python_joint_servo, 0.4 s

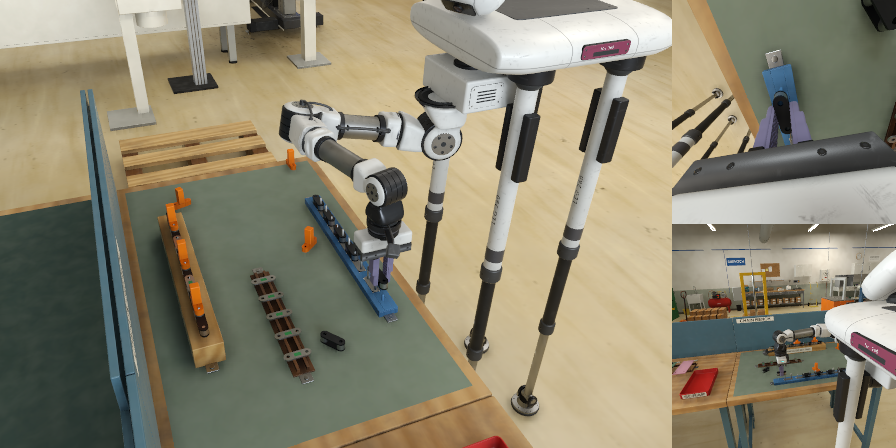R joints 13 101 -84 117 -78 91 14, 540 310 927, 0 0 -100, 100 0 0, 17. Torso joints 587. Base. Camera 997 1178 1738, -31 -76 -57, -93 37 1
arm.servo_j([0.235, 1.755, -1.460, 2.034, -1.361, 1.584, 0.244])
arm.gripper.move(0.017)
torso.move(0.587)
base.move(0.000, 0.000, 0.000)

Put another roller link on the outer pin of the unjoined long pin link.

arm.servo_j([0.236, 1.742, -1.480, 2.042, -1.382, 1.569, 0.248])
arm.gripper.move(0.000)
